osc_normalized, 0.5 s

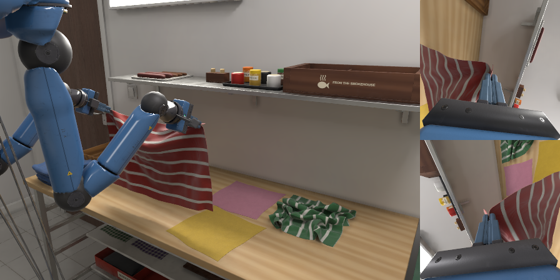R 502 -337 431, 89 0 -45, -45 5 -89, 2. L 524 127 430, 89 0 -45, 45 -5 89, 2. Base. Camera -405 -973 724, 80 51 -30, 53 -85 -2

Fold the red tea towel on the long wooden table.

[0.000, 0.000, 0.000, 0.000, 0.000, 0.000, 0.98, 0.000, 0.000, 0.000, 0.000, 0.000, 0.000, 0.91, -0.077, 0.464, -0.001]
